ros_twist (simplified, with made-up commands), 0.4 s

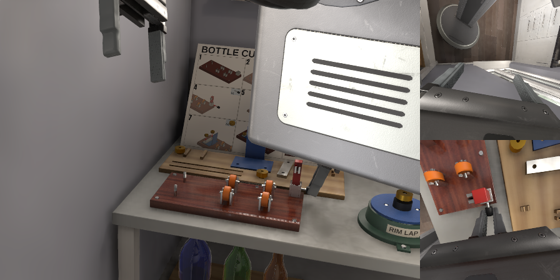R 312 -410 901, 25 11 -96, 41 -91 0, 14. L 391 45 1223, -41 34 -84, -19 88 45, 110. Camera -73 497 1358, 56 -75 -35, -79 -61 5

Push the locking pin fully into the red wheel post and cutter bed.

right_twist: {linear: {x: 0.024, y: 0.010, z: -0.002}, angular: {x: 0.00, y: 0.00, z: 0.00}}
right_gripper: {position: 0.006}
left_twist: {linear: {x: 0.000, y: 0.000, z: 0.000}, angular: {x: 0.00, y: 0.00, z: 0.00}}
left_gripper: {position: 0.110}
